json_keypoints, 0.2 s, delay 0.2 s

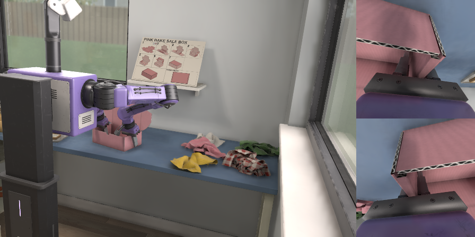R 478 -178 24, 36 -8 -93, 17 98 -2, 13. L 518 51 26, 37 -1 -93, 13 99 4, 35. Base. Camera -1034 -938 629, 92 31 -25, 33 -94 7
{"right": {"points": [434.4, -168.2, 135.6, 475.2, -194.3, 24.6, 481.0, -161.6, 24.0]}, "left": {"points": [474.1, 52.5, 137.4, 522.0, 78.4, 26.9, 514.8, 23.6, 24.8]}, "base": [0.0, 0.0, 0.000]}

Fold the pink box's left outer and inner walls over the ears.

{"right": {"points": [433.6, -166.5, 131.5, 476.2, -193.0, 21.6, 481.0, -165.0, 20.4]}, "left": {"points": [475.2, 57.4, 205.5, 523.5, 87.7, 95.0, 514.0, 23.1, 92.5]}}
